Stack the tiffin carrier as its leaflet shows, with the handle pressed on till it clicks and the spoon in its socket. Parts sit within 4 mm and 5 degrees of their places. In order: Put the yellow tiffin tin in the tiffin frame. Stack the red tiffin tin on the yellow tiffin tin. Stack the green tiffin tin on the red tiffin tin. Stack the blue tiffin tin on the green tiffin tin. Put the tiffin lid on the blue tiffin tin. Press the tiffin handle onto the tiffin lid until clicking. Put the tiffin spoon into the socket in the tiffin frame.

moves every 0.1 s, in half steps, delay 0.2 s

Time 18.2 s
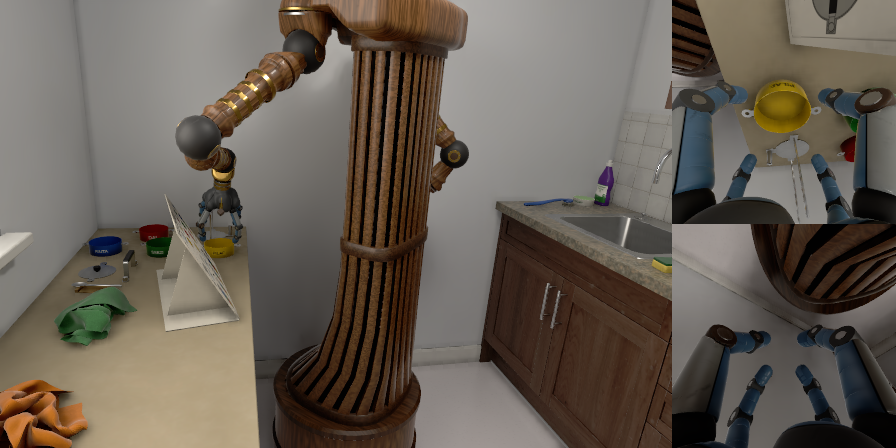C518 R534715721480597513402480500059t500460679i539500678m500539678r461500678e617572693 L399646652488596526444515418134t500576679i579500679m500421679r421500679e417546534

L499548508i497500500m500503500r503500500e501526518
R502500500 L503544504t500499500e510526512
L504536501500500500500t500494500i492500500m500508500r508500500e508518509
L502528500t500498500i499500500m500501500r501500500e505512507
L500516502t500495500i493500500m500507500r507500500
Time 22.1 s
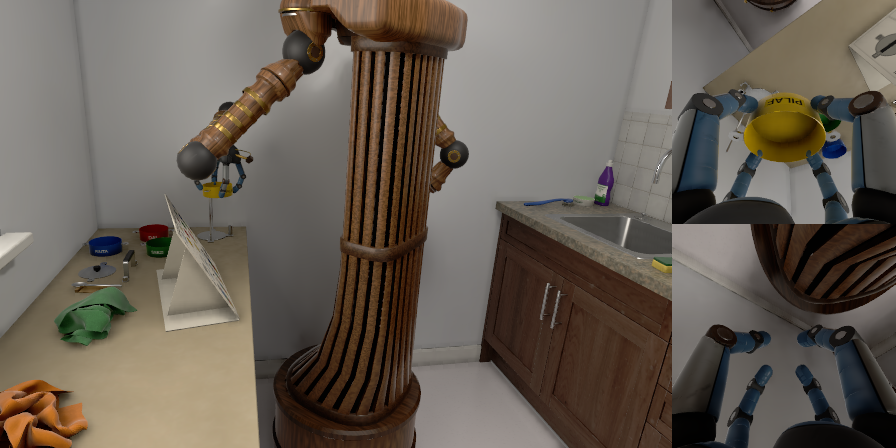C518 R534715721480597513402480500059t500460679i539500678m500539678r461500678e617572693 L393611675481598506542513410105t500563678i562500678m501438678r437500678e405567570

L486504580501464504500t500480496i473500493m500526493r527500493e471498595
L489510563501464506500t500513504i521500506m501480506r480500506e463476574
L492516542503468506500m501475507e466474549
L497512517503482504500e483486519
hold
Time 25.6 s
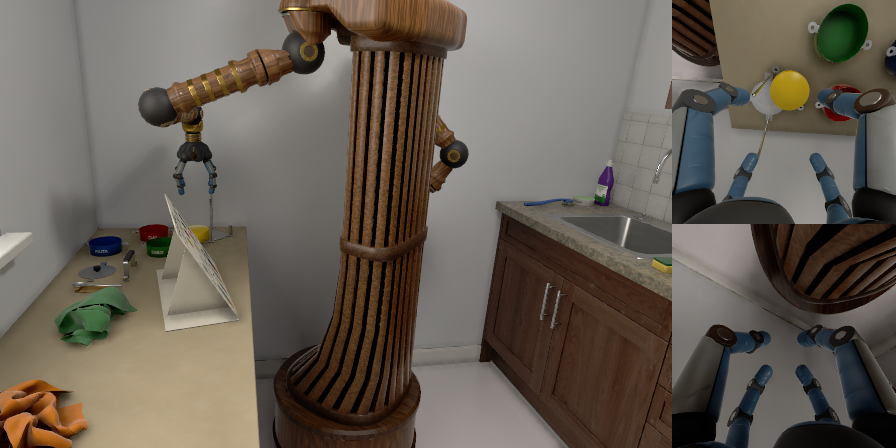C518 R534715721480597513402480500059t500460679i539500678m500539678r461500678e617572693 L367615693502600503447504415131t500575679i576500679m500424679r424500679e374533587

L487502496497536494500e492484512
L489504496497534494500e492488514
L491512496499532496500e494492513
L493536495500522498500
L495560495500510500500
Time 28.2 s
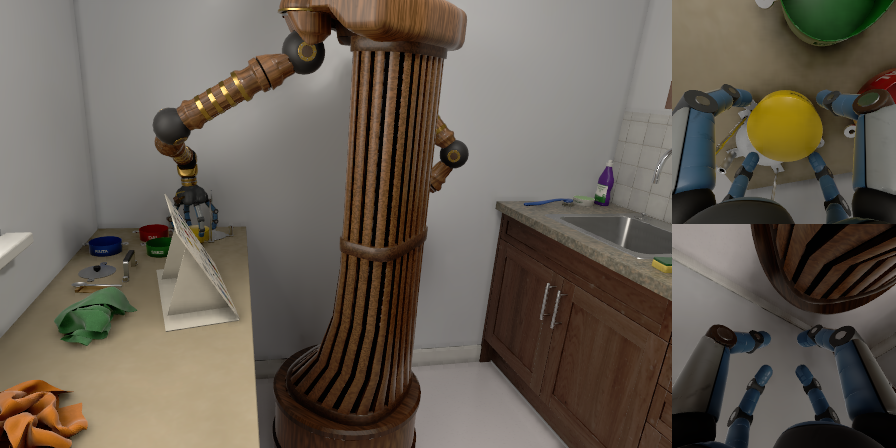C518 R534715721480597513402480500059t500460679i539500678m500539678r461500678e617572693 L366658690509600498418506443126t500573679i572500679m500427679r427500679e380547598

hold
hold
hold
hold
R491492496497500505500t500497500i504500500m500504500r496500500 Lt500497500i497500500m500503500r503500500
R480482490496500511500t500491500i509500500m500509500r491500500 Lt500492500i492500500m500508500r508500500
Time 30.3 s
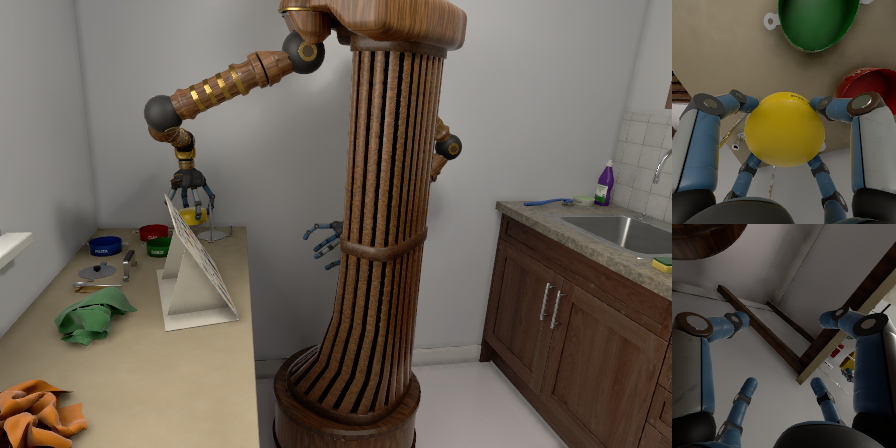C518 R487680702419556484442420512135t500423679i578500679m500577679r423500679e619570730 L363639689507600498418505443102t500561678i561500678m500440678r439500678e375537592

R434450472486496535500 L517408458502492491500e502464443
R434452472486496535500 L533418447505488485500e513478428
R434452472486496535500 L546430439508484478500e527492414
R433450470488498533500 L559446436512480475500e540508407
R433450470488498533500 L566462439511478473500e549520412
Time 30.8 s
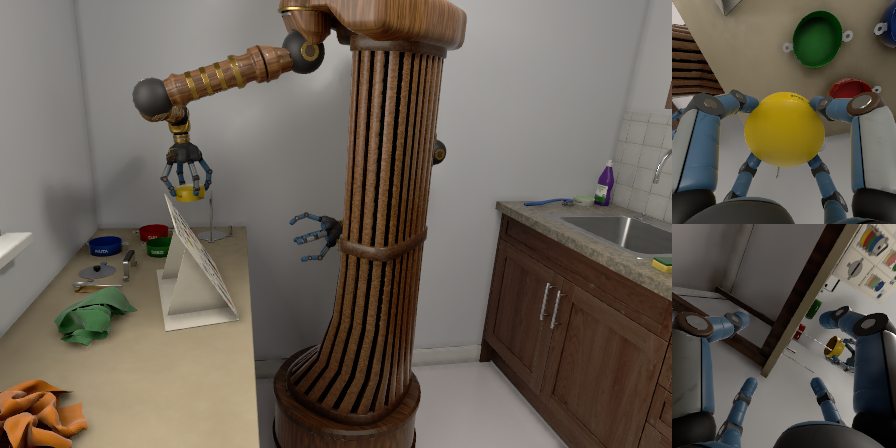C518 R468666694406525476469408523135t500423679i578500679m500577679r423500679e606578740 L366613679513599501421511439102t500561679i561500678m500439678r439500678e375526577

R432450472486496535500 L557480455509478472500e545528437
R432452474486496535500 L542494472507480470500
R432452472488498533500 L532504486504482467500
R432452474488498533500 L529508491502482467500
R432452472486496533500 L527508491502482469500
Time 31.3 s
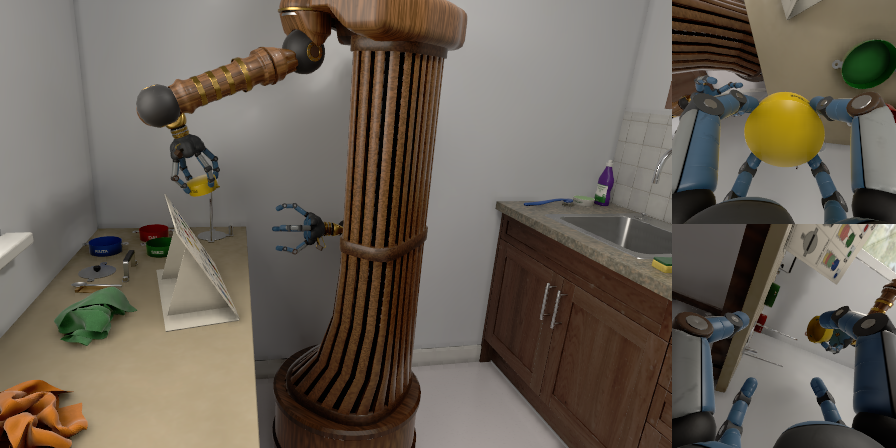C518 R449651685405491471498406535135t500423679i578500679m500577679r423500679e587589740 L381605666533593515440533427102t500561679i561500678m500440678r439500678e387531556

R432450472486498533500 L528510489502482469500
R431450470486498533500 L531514490504482469500
R434450472488496533500 L531516492504480469500
R438454475489498530500 L529518493502482469500
R445460478489498527500 L529520493502482469500e531536492
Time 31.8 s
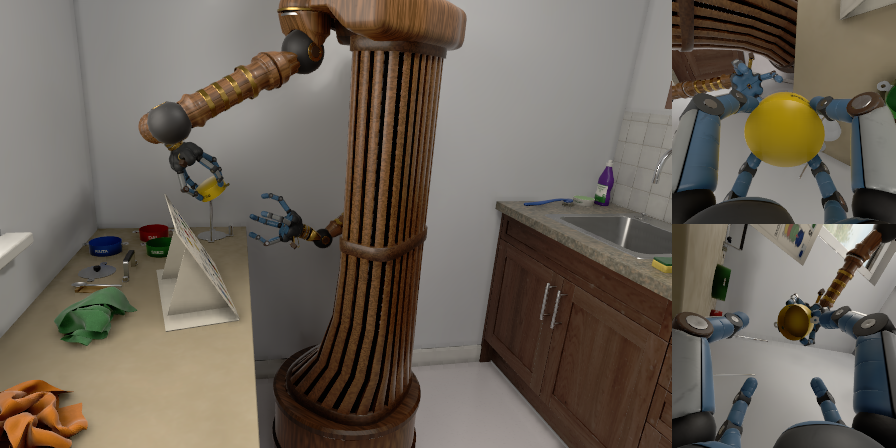C518 R430637678413459473525415547135t500423679i578500679m500577679r423500679e564599729 L389607664556579526466550420102t500561679i561500678m500440678r439500678e395542552

R458470483491498520500 L531520494503482471500
R475480488496500513500 L531520494503482471500
R491488496497500507500 L532518496503484473500
L526516497504486477500t500486497i479501495
L520512496503490481500
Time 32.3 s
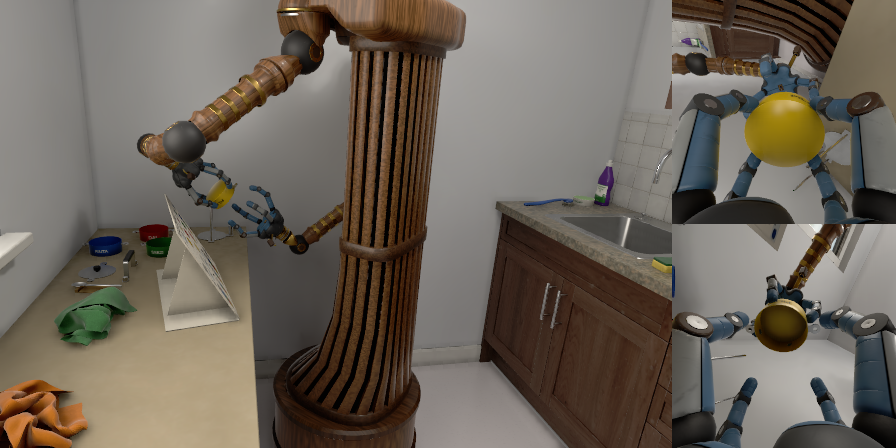C518 R417627672424439475541427554135t500423679i578500679m500577679r423500679e544602716 L396612662569561538493558419102t500561679i561500678m500440678r439500678e405553549

L514508497500492488500
hold
hold
hold
hold
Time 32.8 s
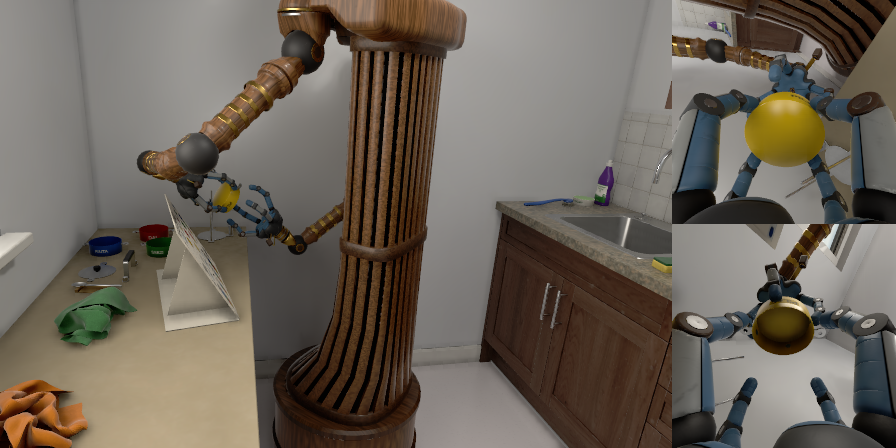C518 R416626672426438475542428555135t500423679i578500679m500577679r423500679e543602716 L401615662574548547513559420102t500561679i561501678m500440678r439500678e412559549

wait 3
R504498501 L506498499
hold
R504498501
hold
hold
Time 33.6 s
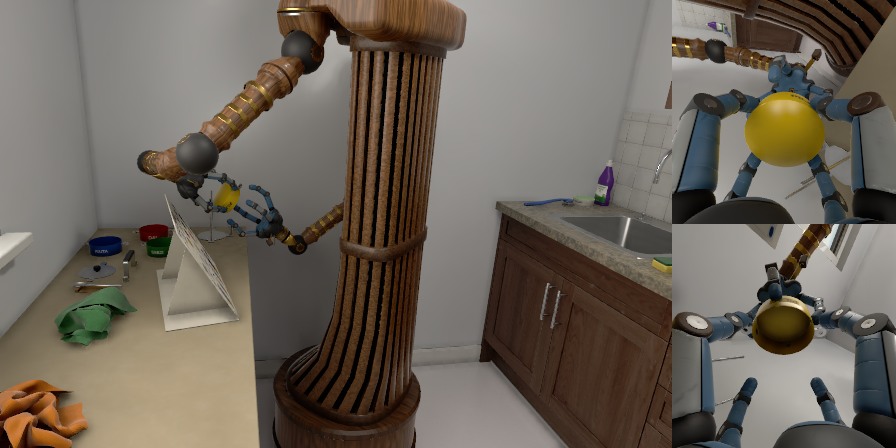C518 R416626672425438476542428555135t500423679i578500679m500577679r423500679e544602716 L401615661574548547513559420102t500561679i561501678m500440678r439500678e412559548

R492494491502500500500t500503500i497500500m500497500r503500500
R482488481i495500500m500495500r505500500
R477482476502500500500t500511499i484500499m500484499r516500499
R475480476t500502500i497500500m500497500r503500500
R476478478502500500500i502500500m500502500r498500500 Lt500485497r522502495
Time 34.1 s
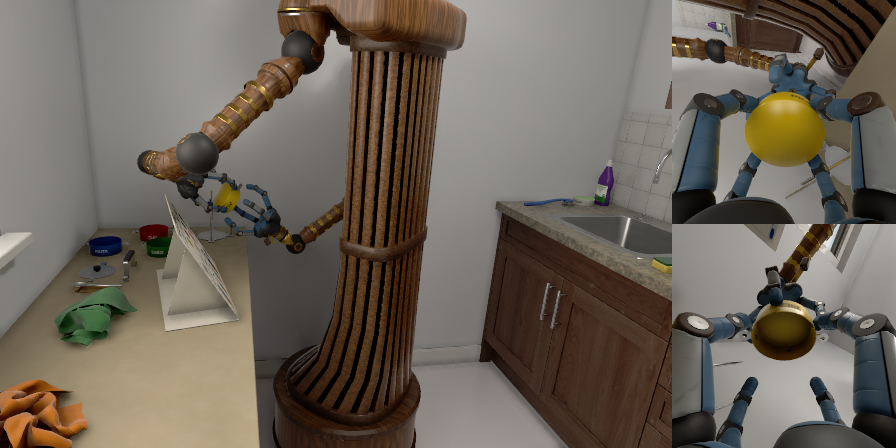C518 R414625669425438475542427554129t500425679i574500679m500574679r426500679e542602715 L402615661574548547512559420102t500561679i561501678m500440678r439500678e412559548

R478480482
R481480485t500498500
R483484487
R490490492
hold
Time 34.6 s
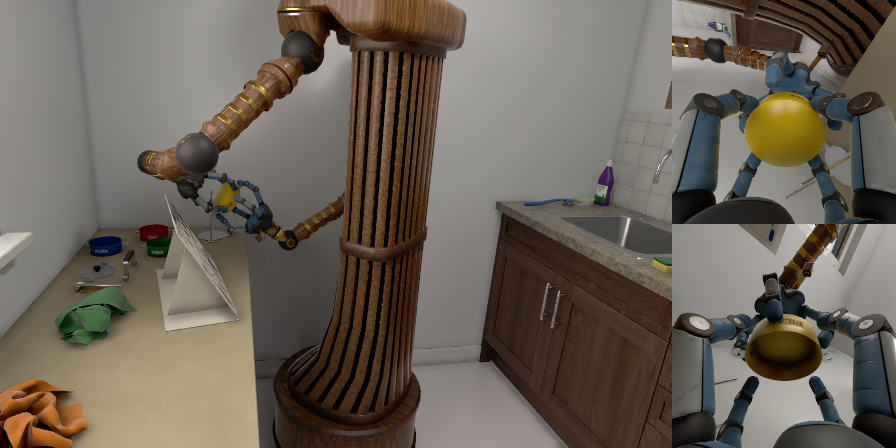C518 R407620664425439474542426553127t500427679i573500679m500573679r427500678e539602712 L402615661574548547513559420102t500562679i561501678m500440678r439500678e412559548

hold
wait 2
Rt500506500i494500500m500494500r506500500
Rt500511500i489500500m500489500r511500500
Rt500512500i488500500m500488500r512500500
Rt500503500i496500500m500496500r504500500
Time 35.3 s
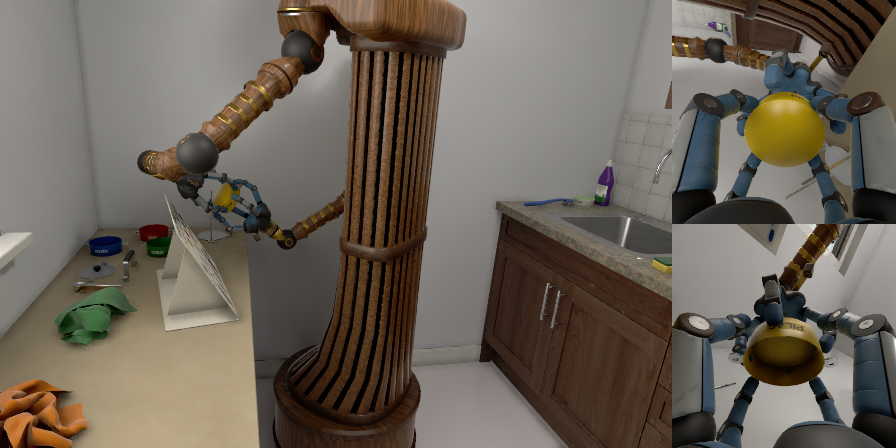C518 R406619663425439474542426553126t500427679i573500679m500573679r427500678e538602712 L402615661574548547512559420102t500562679i561501678m500440678r439500678e412559548

Rt500508498i487500498m500487498r514500498
Rt500516496i476500494m500475494r526500494 Li478502495m501519496
Rt500522494i468500491m500467491r534500491
hold
Rt500520495i470500492
L502496502502500500500
hold
Rm499469492
Lt500483496r523501494
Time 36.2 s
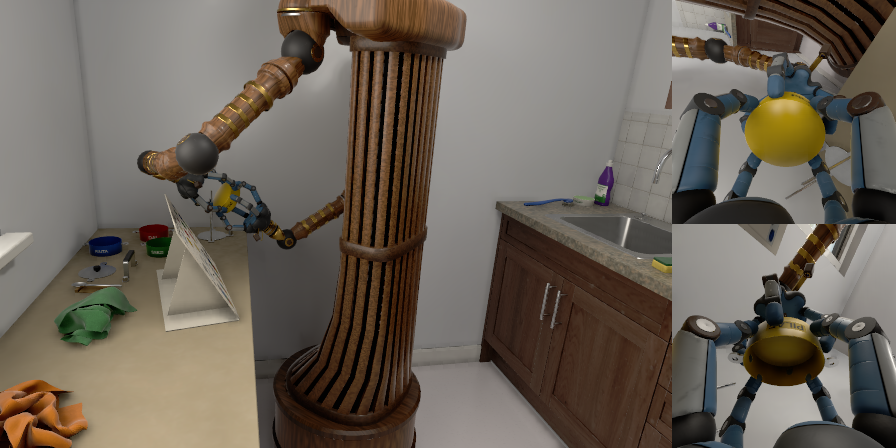C518 R406619663425439474542426553104t500439678i561500678m501562678r437500678e538602712 L402615661574548547512559420102t500562679i561501678m500440678r439500678e412559549

Lt500491498i488500498m500510498r512501498
Lt500499500i499500500m500500501r500500501
Lt500501500i501500500m500499500r499500500
Lt500501500i502500500m500498500r499500500
Lt500501500i502500500m500498500r499500500
Lt500502500i503500500m500497500r498499500
Lt500508500i508499500m500490500r492499500
Lt500515500i514499500m501485500r486499500
Lt500518500i517499500m501482500r483499500
L502500500t500510500
hold
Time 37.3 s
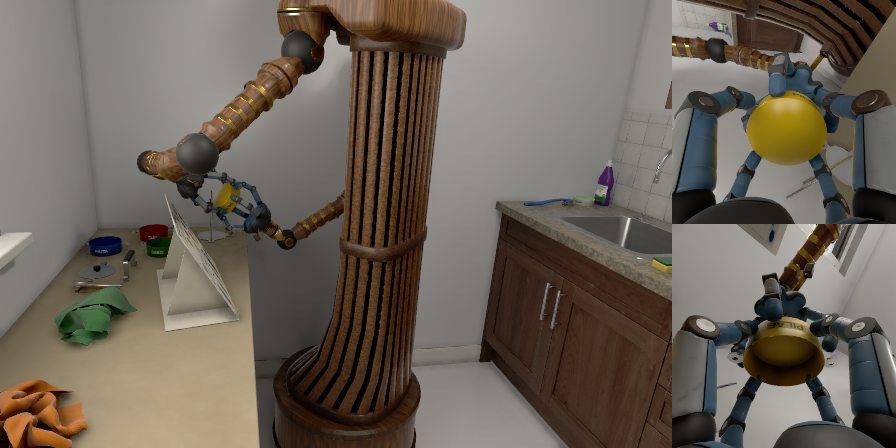C518 R406619663425439474542426553104t500439678i561500678m500562678r437499678e538602712 L402615661574548547513559420122t500573679i570501679m500431679r430500679e412559549

Lm500497500
hold
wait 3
L497494496
L486486490
L468480483e481478497
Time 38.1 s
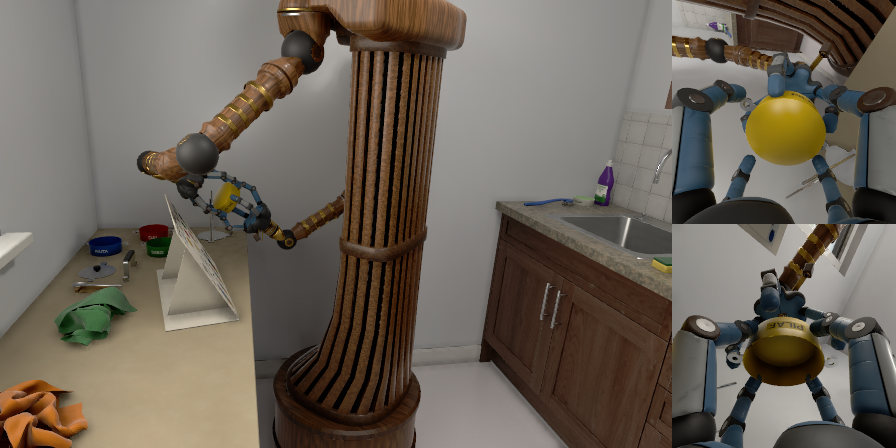C518 R406619663425439474542426553104t500439678i561500678m500562678r437499678e538602712 L401615661574548547513559420145t500583679i582500679m500418679r418500679e412559549

L451476479498500502500
L443484486498500511500
L442500503497502525500
R502494502502500500500 L444514517496502533500
R504488501505500495500 L442520525497500537500e470478514
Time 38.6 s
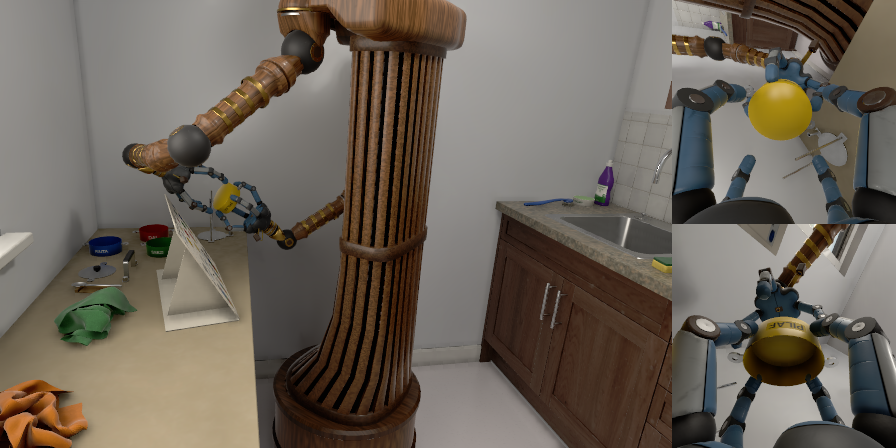C518 R406619663425439474542426553104t500439678i561500678m500562678r437499678e538602712 L389612657571552546509559420145t500583679i582500679m500418679r417500679e408554548

R504478501512502490500i470501492r532502491 L444524529497500537500e470478514
R504468501517504485500 L446522526495500538500
R505462505521506480500 L446522526495500538500
R503458506524506477500 L446524526495500538500
R503460506526506477500e557488542 L444526527495500538500
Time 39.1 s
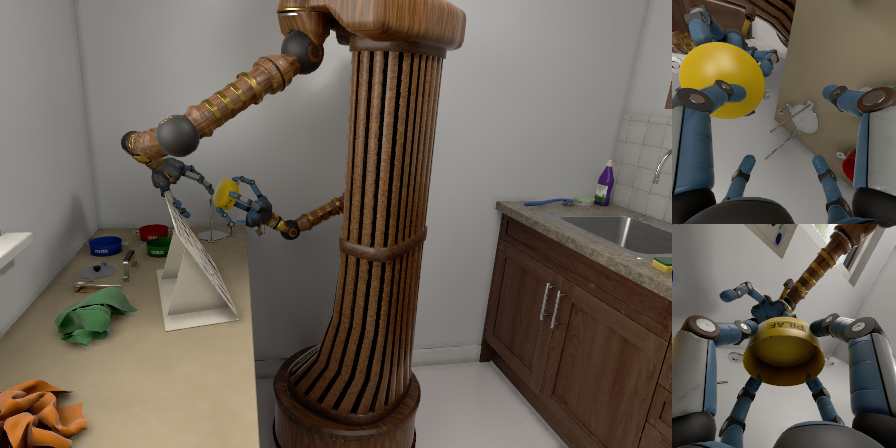C518 R405615663419449470535418544104t500439678i561500678m500562678r437500678e546602718 L372619664551575543489555417145t500583679i582500679m500418679r417500679e400548552

R501462508526508477500e551488533 L444524527495502538500
R501466508526508475500 L442526527493502538500
R500470510526506475500 L442526527493502538500e476486523
R500474510526506477500 L442526527493502538500e476486525
R498478511526504477500 L440528527493502538500e477492529
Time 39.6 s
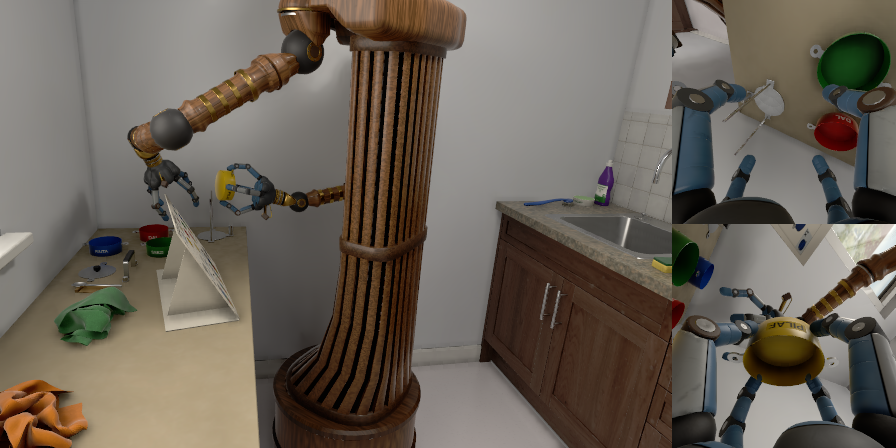C518 R405606665408478467516403520104t500439678i561500678m500562678r437500678e562599727 L354627671525590537470543415145t500583679i582500679m500418679r417500679e393545558

R498482513526502477500 L440528527493502538500
R497484515526500477500 L440528529491502538500
R495486517526496477500 L446526528492502536500
R493492520524496475500 L452524525494502534500
R491496520526496475500 L463520519495502527500
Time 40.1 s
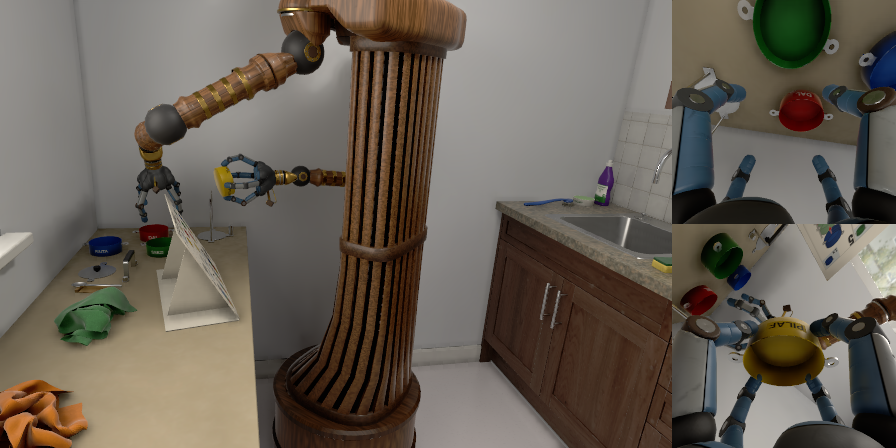C518 R403603668406508467494400494104t500439678i561500678m500562678r437500678e569598724 L336635678495595530456524414145t500583679i582500679m500418679r417500679e387543566

R491498520526496477500 L476512513495500519500
R491500518526494477500 L487506506498500513500
R490502520526496477500 L496502503499500506500
R490504522526496475500
R488504525526496475500
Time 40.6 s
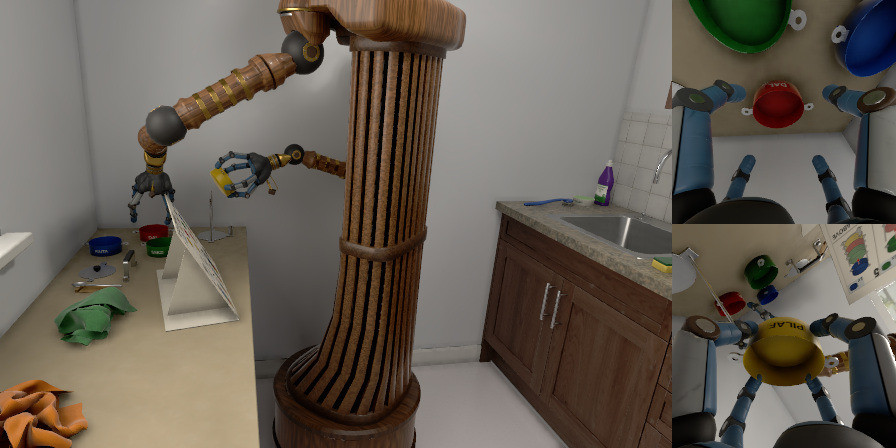C518 R400604674413537468473409469104t500439678i561500678m500562678r437500678e562600724 L327639681479594526451513414145t500583679i582500679m500418679r417500679e385544572

R488504525526494475500 L504498501
R487506527526494475500
R486506525522492476500
R488506525518490476500
R491504518513492481500
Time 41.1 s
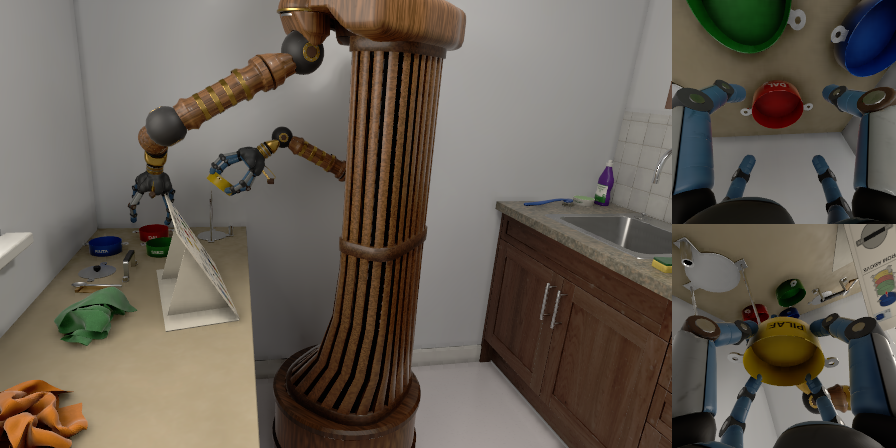C518 R397607681426562476456427447104t500439678i561500678m500562678r437500678e546602717 L327639681478594526451513414145t500583679i582500679m500418679r417500679e385544572

R496500513508494488500
R499498508505498493500
hold
R502498500
hold
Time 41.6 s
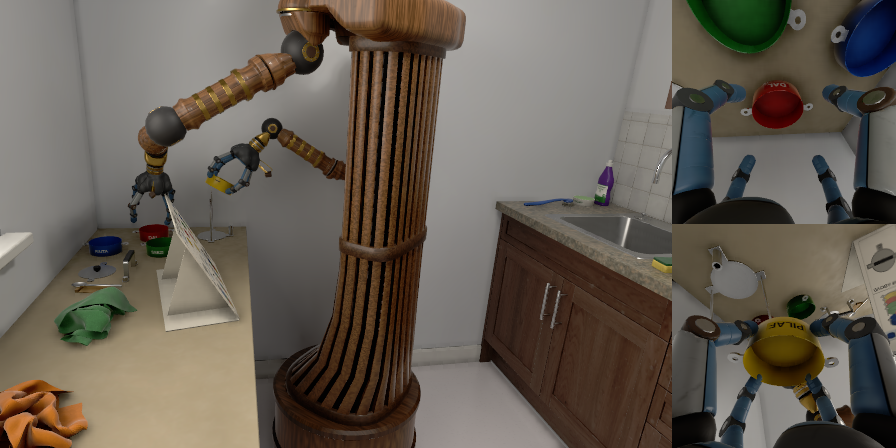C518 R395608685436573478451438438104t500439678i561500678m500562678r437500678e534602711 L327639681478594526451513414145t500583679i582500679m500418679r417500679e385544572

hold
hold
R501500504502498500500
R496504511503498495500
R489508516504498491500
R486510521508496488500
